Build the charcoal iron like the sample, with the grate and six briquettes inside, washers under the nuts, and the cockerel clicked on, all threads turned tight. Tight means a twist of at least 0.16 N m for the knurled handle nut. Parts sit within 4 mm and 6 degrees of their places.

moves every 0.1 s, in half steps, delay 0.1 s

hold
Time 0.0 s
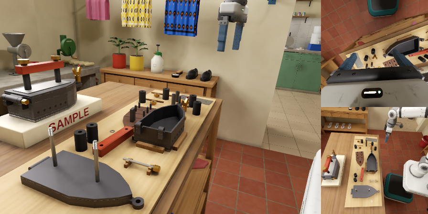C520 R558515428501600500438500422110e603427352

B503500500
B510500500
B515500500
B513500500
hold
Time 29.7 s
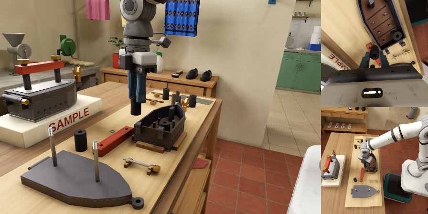C520 R490549395500600499564500424028e561440361

R543504511
R535506510
R529516509500502498500
R527524509500504500500
R519526505
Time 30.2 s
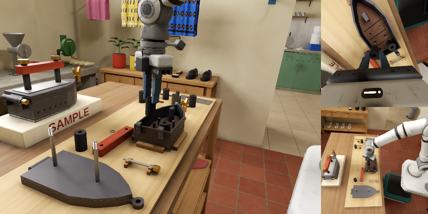C520 R500551398500600499563500422028e566437361

R508520501
hold
R500504500
hold
hold
hold
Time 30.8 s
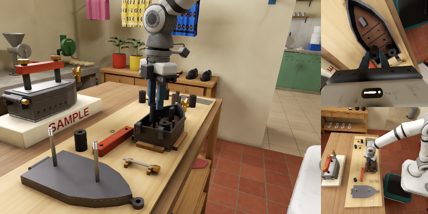C520 R503556398499600499562500421028e566438362

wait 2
R500504500502500500500
R500510500
R500518500
R498522500
R500524500
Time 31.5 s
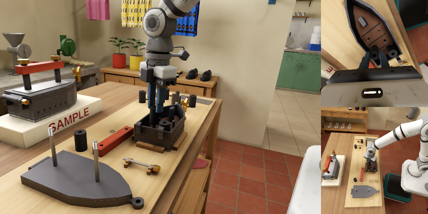C520 R503558398499600500562501421028e565438363

R500522498
R500520500
R500514500
R500506500
hold
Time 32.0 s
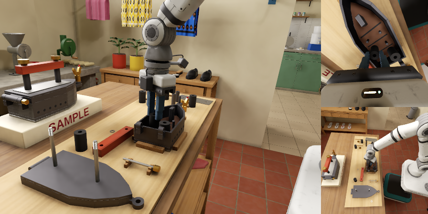C520 R503563398499600500562500421028e562440364

hold
hold
hold
R500500500500500500510
R500500500500500500508
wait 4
R500488498
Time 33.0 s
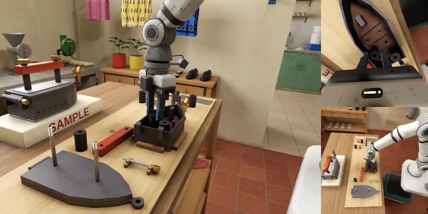C520 R502563398499600500562501421036e562440365

R494476497500500500508
R483470491
R472474485
R468482484
R469490482
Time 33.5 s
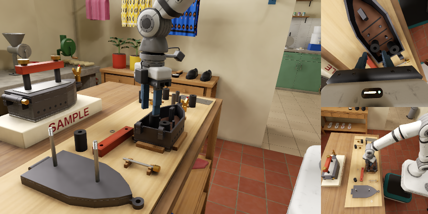C520 R498558396499600500562501421044e563439362

R461496479
R453498476
R457498478500502500500
R467498482
R461498479
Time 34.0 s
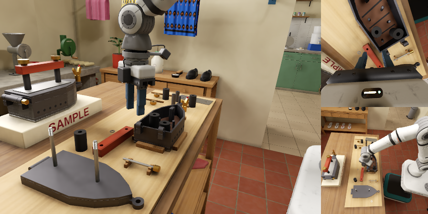C520 R488557391500600500561500421044e558442361

R444500472
R423502462
R410504456
R410504454500502500500
R418504458
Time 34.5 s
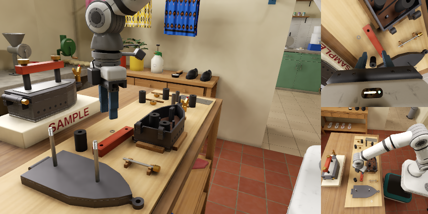C520 R470557382500600500561500421044e548448358

R433506464
R448510473498500500500
R468514484
R485516493
hold
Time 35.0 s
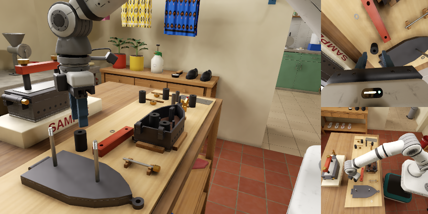C520 R456560375501600500560499420044e537457355

hold
hold
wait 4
R500510500
R500522502
R500530502
